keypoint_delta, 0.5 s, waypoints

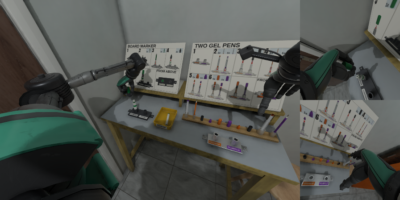R 356 266 305, 0 100 0, 71 0 70, 96, tips 15 -12 123, 21 106 124, 4 106 125, -13 107 122, -28 104 102. L -161 350 575, 1 100 1, 92 -1 -38, 12, tips 15 -32 124, 24 -59 125, 6 -59 126, -10 -42 56, -22 -42 51. Base. Camera 493, -6 58 81, 99 10 0

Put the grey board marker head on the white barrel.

R500500500 L523510485487501510507500488t502484495i498508497m499507497r500498499l500500500 B500500500
